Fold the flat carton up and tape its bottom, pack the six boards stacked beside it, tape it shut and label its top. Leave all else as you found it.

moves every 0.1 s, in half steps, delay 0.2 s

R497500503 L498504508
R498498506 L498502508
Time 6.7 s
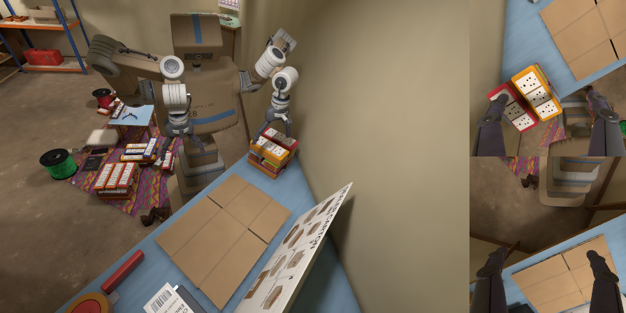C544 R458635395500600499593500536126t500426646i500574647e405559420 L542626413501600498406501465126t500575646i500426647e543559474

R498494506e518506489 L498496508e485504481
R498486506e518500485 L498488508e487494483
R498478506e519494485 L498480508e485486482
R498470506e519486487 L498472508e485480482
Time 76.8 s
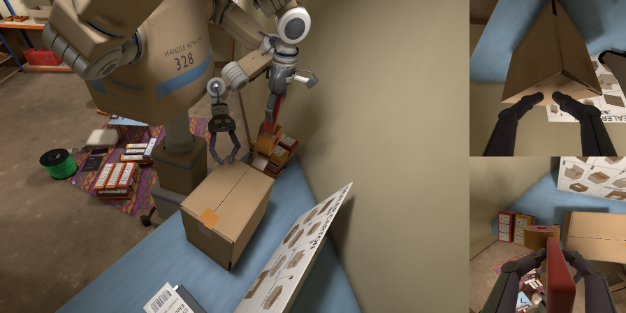C544 R532580386505599509448510415015t500493646i500525646e484484349 L498621376516567428598500522013t500515646i500486647e534562462

hold
R499494502
hold
R499494502
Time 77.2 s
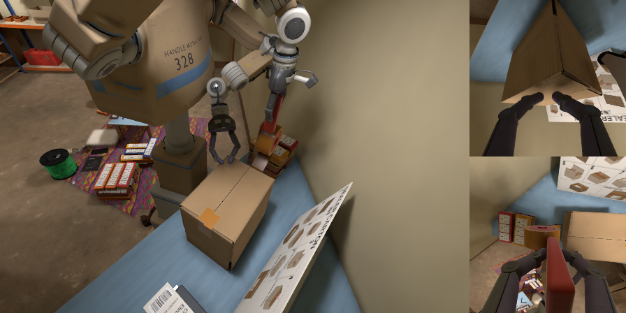C544 R532580386505599509448510415015t500493646i500525646e484484349 L498621376516567428598500522013t500515646i500486647e534562462

hold
hold
hold
R494496500 L497500501t500502500i500497500
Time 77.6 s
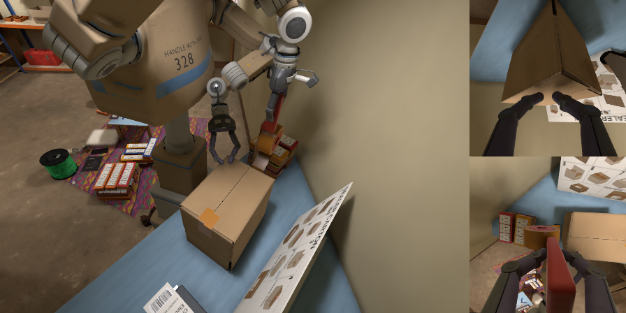C544 R532580386505599509448510415015t500493646i500525646e484484350 L498621376516567428598500522013t500515646i500486647e534562462

R490498499 L498502499
R486500498499500502500 L498504499
R482502496497500501500 L498506499
R478502491497500501500 L498508499
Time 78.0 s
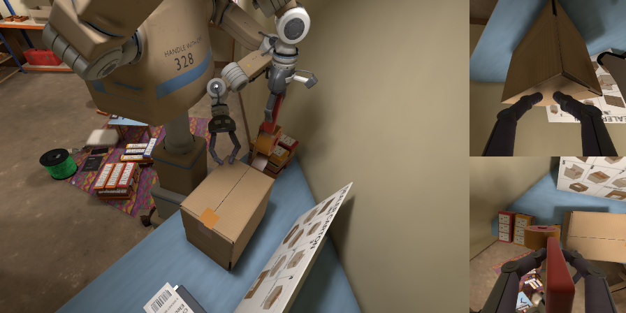C544 R531580385505600509448510415015t500493646i500525646e484484349 L498622376516567428598500522016t500517646i500484647e534562462

R475502486497500503500 L499508497
R475502479494498504500 L498508499500500500500
R477500474492498504500 L498508499
R479498472494500504500
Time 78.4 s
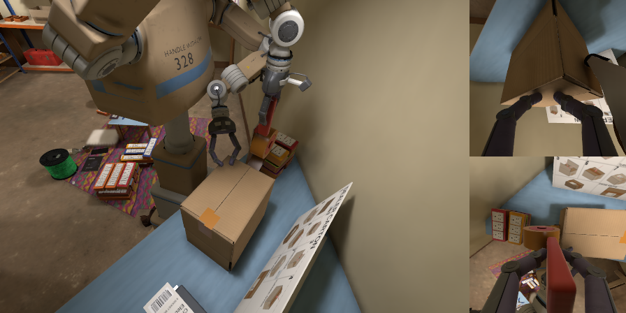C544 R527582383503600506448506415015t500493646i500525646e484483348 L498623375517567427598500522017t500517646i500483646e533562461

R483498476495500503500e503506484
R485498481495500503500
R488498486
R489498488494500504500 Lt500501500
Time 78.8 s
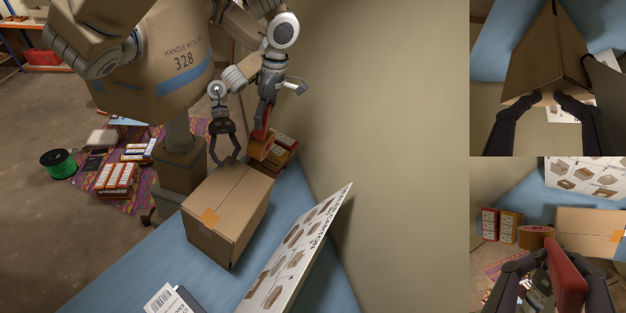C544 R523583378502600503449503414015t500494645i500526646e483483345 L498623375517566427598500522017t500517646i500483646e533562461

hold
hold
hold
R493492496 Li500499501
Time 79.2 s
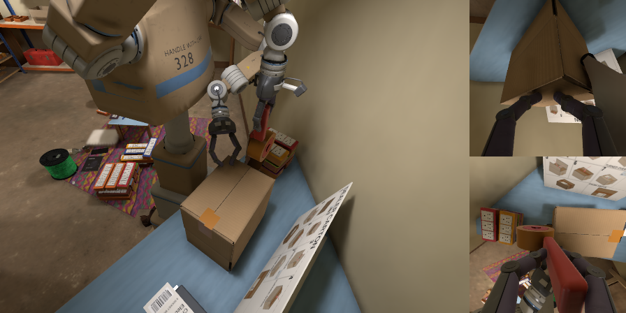C544 R523583377502600503448504414016t500493646i500525646e482483343 L498623375516566427598500522018t500518646i500483646e533562461

R493484496 L497508501
R493474496
R493466496494500504500
R494458494497500503500
R494454494502500501500
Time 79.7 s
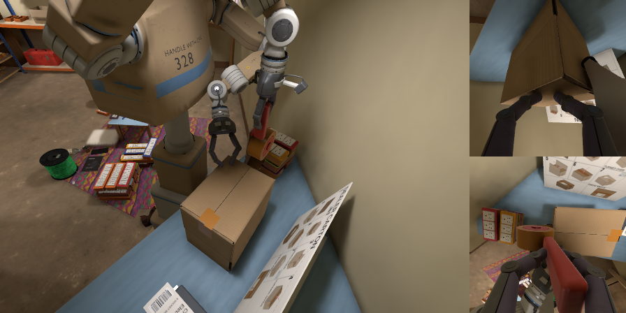C544 R523580377502600503448504414016t500493646i500525646e481482343 L498623375516566427598500522018t500518646i500483646e534562461

R492454491510500495500 Lt500500501
R490456491516498490500
R492464493516498490500 Li500498501
R495474496513500494500
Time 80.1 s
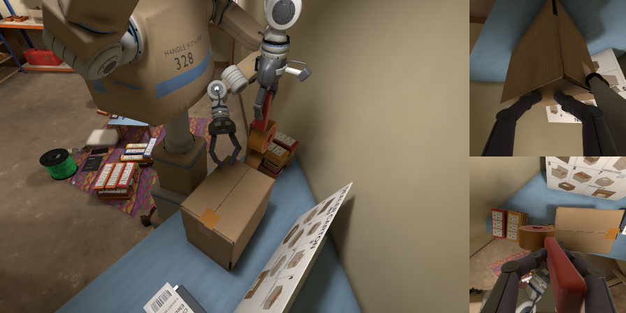C544 R522571376505599509448510415015t500494645i500526646e475478337 L498623375516566427598500522017t500518646i500484646e534562461

R496486499
R499492502503500499500
hold
R497496501 Lt500501501
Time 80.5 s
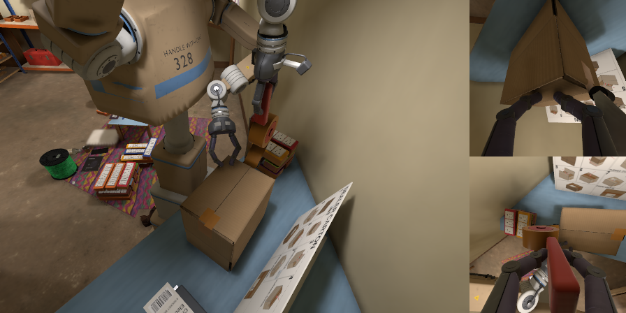C544 R521567375510598518449520416015t500494645i500526646e470478330 L498623375517566427598500522017t500518646i500484646e534562461

hold
hold
R496496499
Li500498502
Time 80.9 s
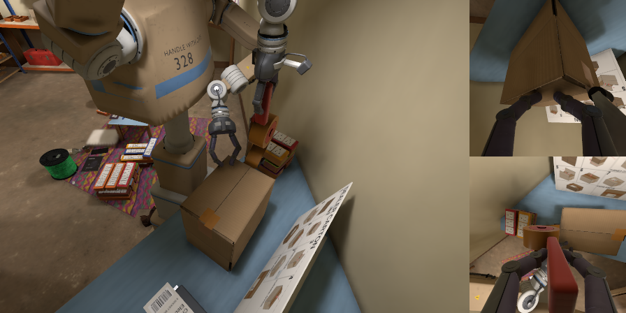C544 R522567375510598518449521416015t500494645i500526646e470478330 L498623375517566427598500522017t500517646i500483646e534562461

R498496499
hold
Li500497501
hold
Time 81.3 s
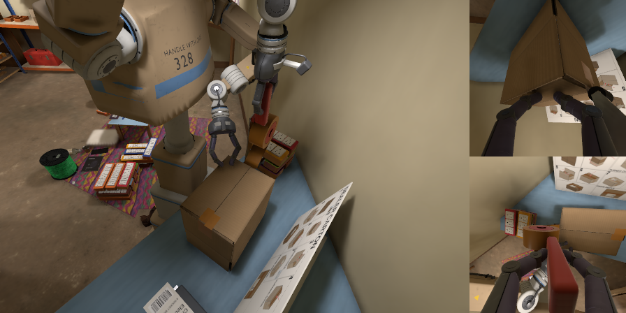C544 R521567375510598518449521416015t500494645i500526646e470478330 L498623375517566427598500522017t500518646i500484647e534562461

R496496499 Lt500501500
R495494496
R492494491 Li500497501
R490494486503500499500
R488494484
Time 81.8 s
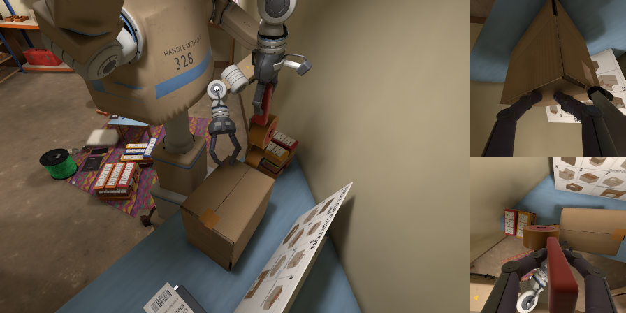C544 R521567374510598518449521416015t500494645i500526646e470478329 L498623375517566427598500522017t500518646i500484647e534562461

R488494484501500498500 Li500496501
R489498488
R492502493
R495502496
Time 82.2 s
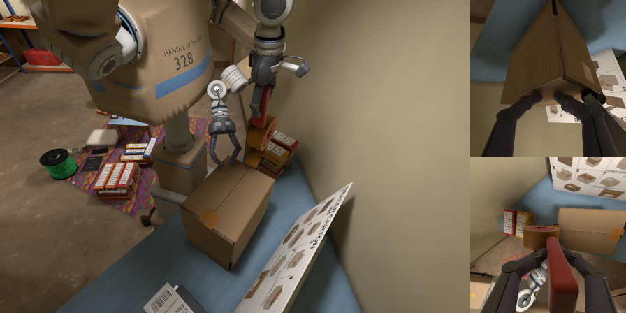C544 R520566371511598519449522416015t500494645i500526646e467478326 L498623375517566427598500522017t500518646i500484646e534562461

R498504499
R497504501 Li500496502
hold
hold
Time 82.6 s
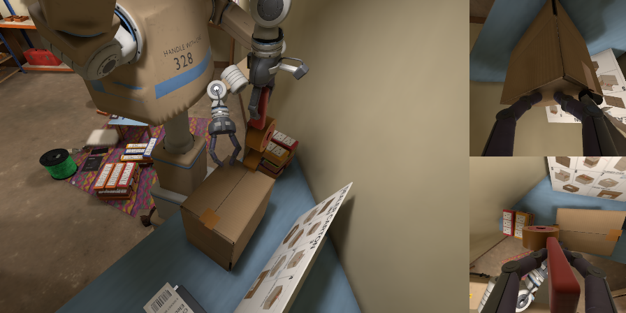C544 R519567370511598518450522416015t500494645i500526646e467478325 L498623375517566427598500522017t500518646i500484646e534562461

R493504496 L497510501t500504501i500492502
R487504488 Li500491502
R481502475e492514472 L497510501502500501500t500505501
R476502465 Li500490502
R472500457 Lt500506501i500490502
R467498452e474518458 Li500489502
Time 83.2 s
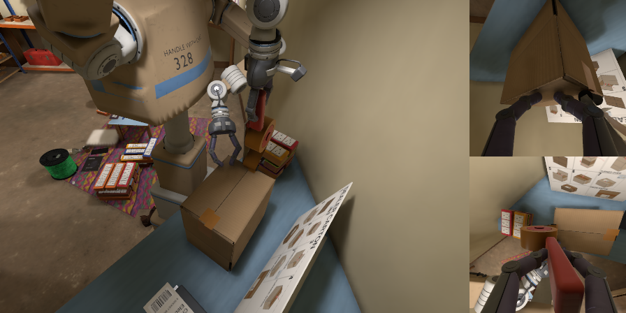C544 R517567367511598518450522416015t500494645i500526646e465479322 L498623375517566427598500522018t500518646i500483646e534562461

R465498453e474520458 Lt500507502
R467498454e471522459 Lt500507502i500489503
R469498452e472524462 Lt500507502i500489503
R471498453e471522467 Lt500508503i500489503
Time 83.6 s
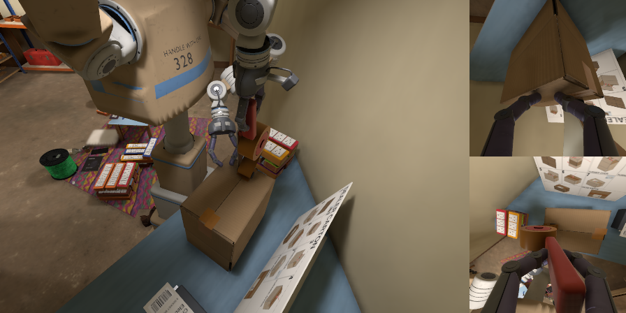C544 R511567357512597519450523417015t500495645i500526646e458482311 L498623375517566427597500522020t500519645i500482646e534562461

R473498454499500504500e474526469
R473498452e474528469 Lt500508503i500488503
R474498450501500504500e475526473
R476500450501500504500e478526476 Lt500508502
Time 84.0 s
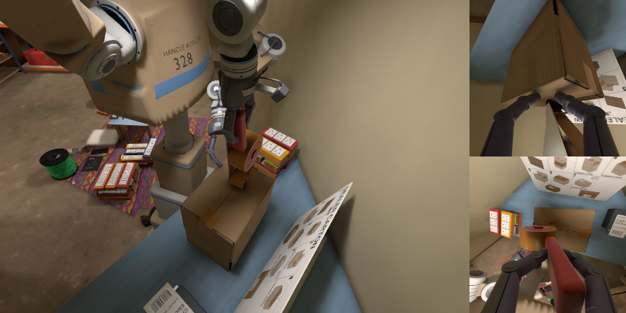C544 R505567346511598519450522417015t500495645i500526646e450488303 L498623375517566427597500522023t500519646i500480646e534562461

R476500450501500504500e479524479
R476498450500500506500 Lt500508502i500491503
R476498450
R478500451499500504500 Lt500508502
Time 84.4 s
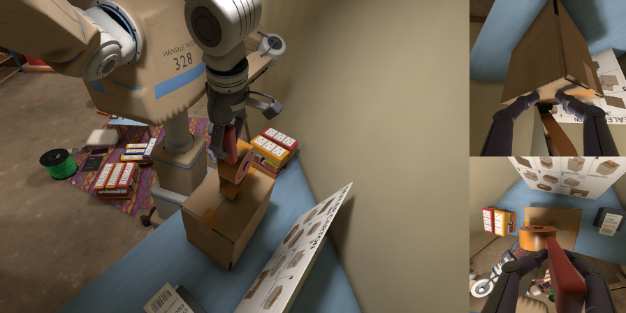C544 R500567336509597520449522417015t500495645i500526646e443494296 L498623375517566427597500522024t500520646i500479646e534562461

R477500453500500506500e482502496
R477498455e485498501 Li500491503
R482498463499500504500 L501508504
R488494473 L501506504
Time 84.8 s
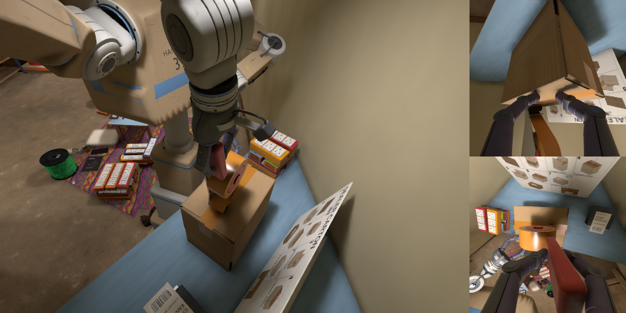C544 R494567322505597522448522417015t500495645i500526646e438497294 L498623375517566427598500522024t500521646i500480646e534562461

R497484491495500503500 L498498508
R503472509494500504500 L494488511t500505502
R511454525492504504500 L495474523504502501500t500500501i500494502e506494508
R518444537492508504500 L500460538506504500500t500495499i500504499
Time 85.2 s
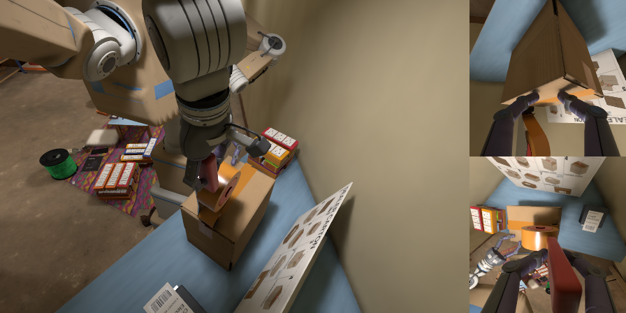C544 R492566316503598522448520417015t500494645i500526646e436497294 L498623375517567427598500522032t500526647i500477648e534562462

R520444544492512504500e531452539 L508458555510510501500t500493498i500507498
R521448545492518504500e527448548 L515458570518514502500i500508497
R524450543492524504500e525454548 L525460586525516502500
R523456539493526502500e529466541 L530462591527518500500
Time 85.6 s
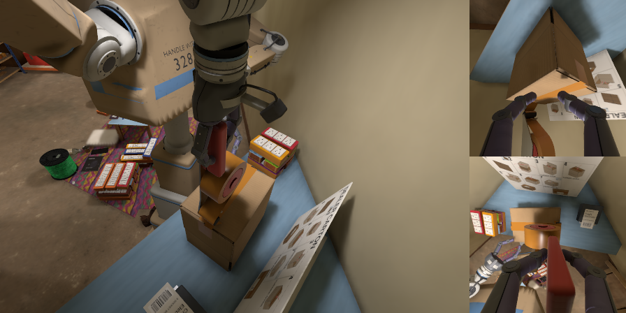C544 R495558321501599516444514418015t500494645i500526646e441487300 L498617381514569429598500519034t500525648i500474649e536560466

R521460538493526502500e527470540 L528464591527518502500
R516466536495524503500e523472541 L523470581525516502500
R512472529496518501500e516476536 L515476559518512502500
R507480519497510501500e510482526 L509482538512508502500
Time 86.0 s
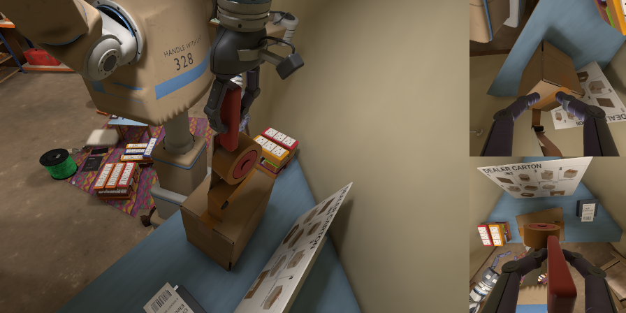C544 R501547330500600509428507431015t500494645i500526646e446479310 L504608401503581442600499505025t500521646i500480646e544544474

R502488507500504500500e506492514 L502490520
R499494502e504498506
hold
L497498501
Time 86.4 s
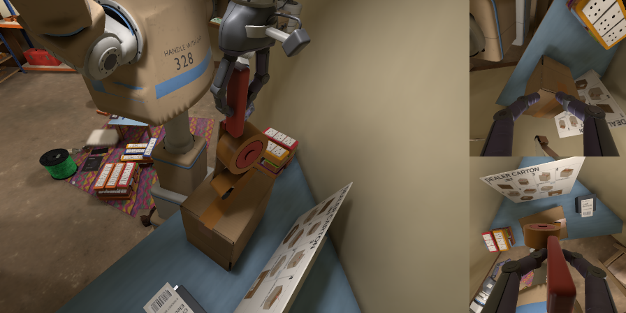C544 R503544334500600507422504438015t500494645i500526646e448475316 L507605410499586449600500498024t500521646i500480646e546537480

hold
hold
R496496507 L498498506
R498494508 L498498508
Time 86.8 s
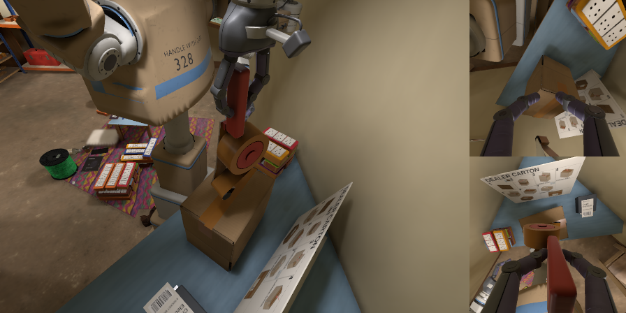C544 R503544334500600507422505437015t500494645i500526646e448475316 L507605410499586450600500498024t500521646i500480646e546536480

R498494506
hold
hold
L497498501 B500500499
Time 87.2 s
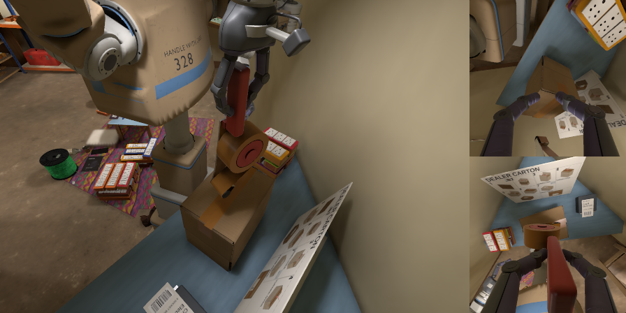C544 R503544334500600507422504437015t500494645i500526646e448475316 L507605411499586450600500498024t500521646i500480646e546537481

B500497491
B501493476
B501488460
B501484447
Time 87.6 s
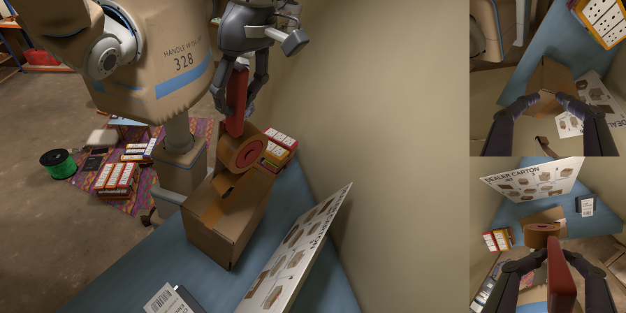C544 R502544334500600507421504438015t500494645i500526646e447475315 L506605410499586450600500497024t500521646i500480646e546537479

B500481438
B500480435
B501481436
B501483440
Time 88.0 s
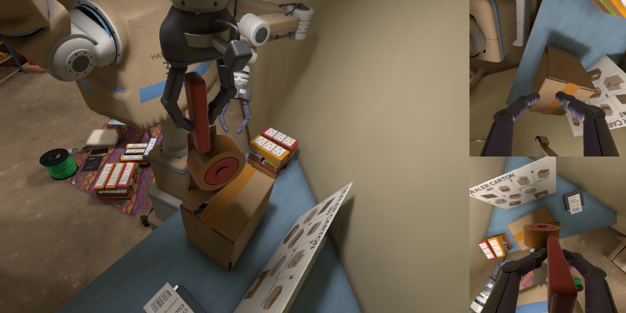C544 R486544320501600507413504451015t500494645i500526646e428475310 L502605394491586451598500482024t500521646i500480646e551537457

B501486453
B501490466
B500495483
hold
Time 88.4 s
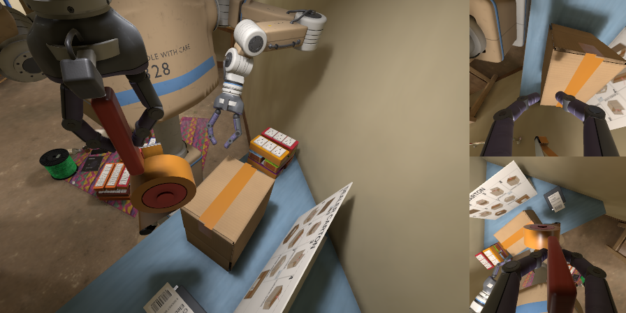C544 R464544307503600507406505467015t500494645i500526646e406475308 L493605378483587453594500465024t500521646i500480646e553537431

hold
hold
hold
hold
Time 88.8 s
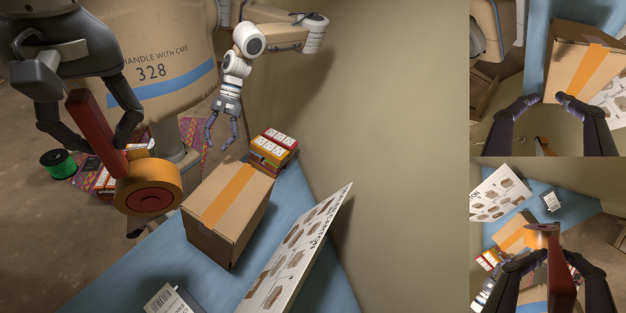C544 R460544306503600506405504470015t500494645i500526646e402474309 L491605376481586453593500462024t500521646i500480646e553537427

hold
hold
hold
R494506500497504501500
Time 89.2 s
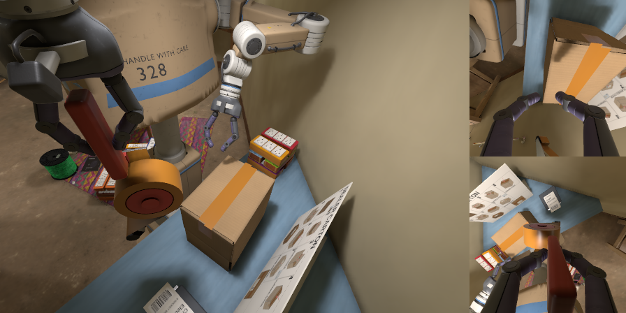C544 R460544305503600506405505470015t500494645i500526646e402475308 L491605375481587454593500462024t500521646i500480646e553537427

R486522491494510500500
R476542482489520501500
R468558475484526503500
R462572469482532505500
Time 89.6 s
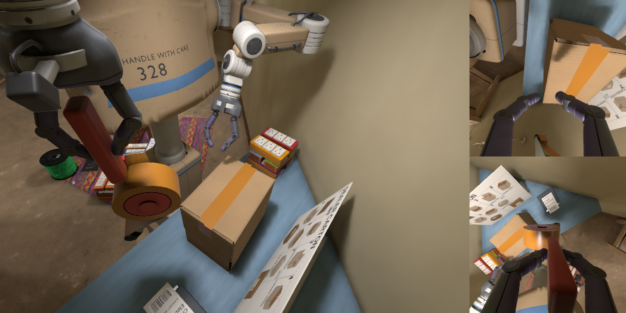C544 R459547304502600504404503473015t500494645i500526646e401476307 L491605376481586453593500462024t500521646i500480646e553537427

R458580466480536504500
R458582466478536503500e504528474
R458580466478534503500
R458580466477534505500
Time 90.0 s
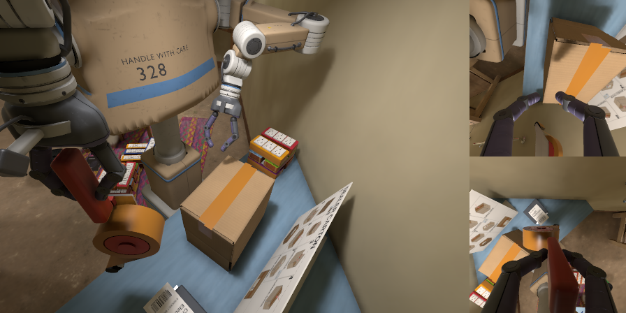C544 R451563296499600491400498497015t500494645i500526646e398483300 L491605376481586454593500462024t500521646i500480646e553537427

R457582465477536505500
R457584463477536505500
R457584465478536503500
R457584471480532504500e549548478
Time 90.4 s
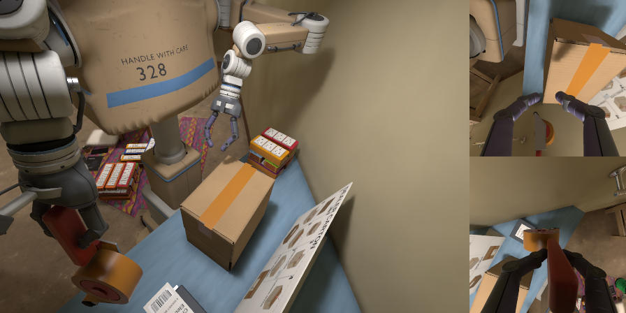C544 R442583287491597476403497524015t500494645i500526646e402490294 L491605376481586454593500462024t500521646i500480646e553537427

R455582482482526505500
R454582498487518502500
R454582513491512501500
R459580523
